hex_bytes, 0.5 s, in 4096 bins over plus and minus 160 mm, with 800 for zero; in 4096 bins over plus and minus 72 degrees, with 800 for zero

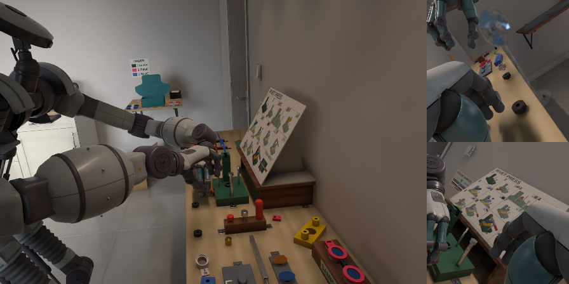R -43 407 868, 33 87 37, 58 -50 64, 40, tips 21 28 153, 34 89 155, 9 88 154. L -68 545 1057, 3 93 -37, -8 37 93, 54, tips 22 -21 153, 34 -95 155, 9 -95 154. Base. Camera 580, -2 31 95, 100 6 0

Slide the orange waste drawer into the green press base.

800800800800800800A978008008008008008008008008007B77FC8068008008008C37F4802801800800800800800800800800800
